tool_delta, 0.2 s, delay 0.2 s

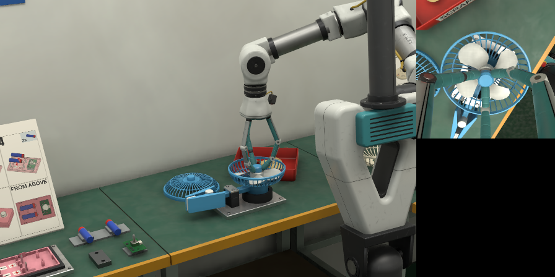R 103 720 1748, 0 100 0, 38 0 -92, 20, tips 0 -16 198, 15 8 199, -15 8 199. Camera 1624, -1 34 94, 100 4 0

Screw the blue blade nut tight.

R500500499501500557485t500515495i475492490m524484489
